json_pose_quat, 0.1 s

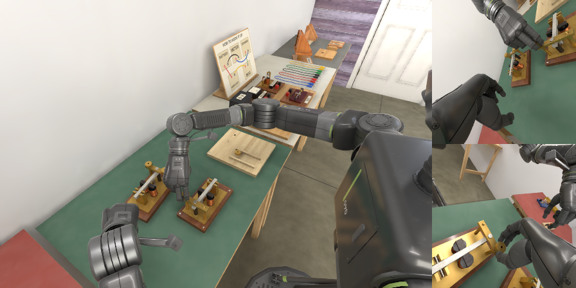R 500 -60 113, -1 2 -100, -28 96 2, 17, tips 15 30 124, 24 64 126, 7 62 125, -10 42 56, -22 42 51. L 571 130 162, 33 2 -94, -45 88 -14, 25, tips 15 -19 124, 15 -74 125, 6 -44 75, -10 -40 66, -21 -39 60. Base. Camera 268 327 713, 23 -71 -66, -95 -32 0
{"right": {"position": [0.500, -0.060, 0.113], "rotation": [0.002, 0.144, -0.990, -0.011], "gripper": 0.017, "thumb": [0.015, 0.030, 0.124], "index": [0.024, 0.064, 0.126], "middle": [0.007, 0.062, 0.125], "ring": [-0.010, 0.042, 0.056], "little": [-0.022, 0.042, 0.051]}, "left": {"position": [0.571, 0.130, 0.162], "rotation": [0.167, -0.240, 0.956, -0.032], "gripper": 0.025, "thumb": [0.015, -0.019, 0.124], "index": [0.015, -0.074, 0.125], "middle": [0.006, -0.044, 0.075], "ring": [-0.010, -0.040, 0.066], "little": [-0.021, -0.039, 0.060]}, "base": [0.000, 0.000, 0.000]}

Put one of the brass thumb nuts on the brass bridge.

{"right": {"position": [0.500, -0.060, 0.108], "rotation": [0.002, 0.144, -0.989, -0.015], "gripper": 0.003, "thumb": [0.016, 0.043, 0.121], "index": [0.023, 0.056, 0.124], "middle": [0.006, 0.057, 0.123], "ring": [-0.010, 0.041, 0.057]}, "left": {"rotation": [0.167, -0.240, 0.956, -0.031], "middle": [0.007, -0.043, 0.074]}}
